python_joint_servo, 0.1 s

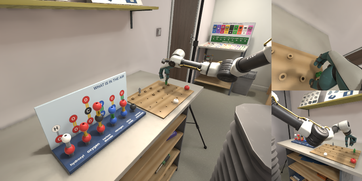R joints 19 49 70 27 -63 33, 468 -652 87, 0 0 -100, 72 -69 0, 41, tips 15 19 124, 24 75 125, 6 75 125, -10 40 66, -21 39 59. Torso joints 402. Base. Camera 338 390 520, 29 -84 -46, -95 -32 -2
arm.servo_j([0.338, 0.855, 1.221, 0.468, -1.096, 0.567])
arm.gripper.move(0.041)
arm.move_thumb(0.015, 0.019, 0.124)
arm.move_index(0.024, 0.075, 0.125)
arm.move_middle(0.006, 0.075, 0.125)
arm.move_ring(-0.010, 0.040, 0.066)
arm.move_little(-0.021, 0.039, 0.059)
torso.move(0.402)
base.move(0.000, 0.000, 0.000)

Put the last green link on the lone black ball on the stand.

arm.servo_j([0.394, 0.879, 1.088, 0.509, -1.040, 0.481])
arm.move_index(0.023, 0.075, 0.125)
